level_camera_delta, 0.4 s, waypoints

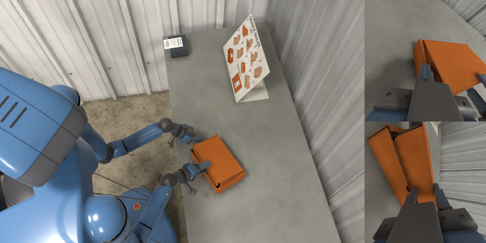R 21 1504 550, 76 46 45, 39 -89 24, 44. L -2 1528 704, 74 66 -8, 19 -32 -93, 0. Base. Camera 2404, -6 88 47, 100 6 0

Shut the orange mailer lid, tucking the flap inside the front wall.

R498506497484500527504 L501507500500500502501 B500500500
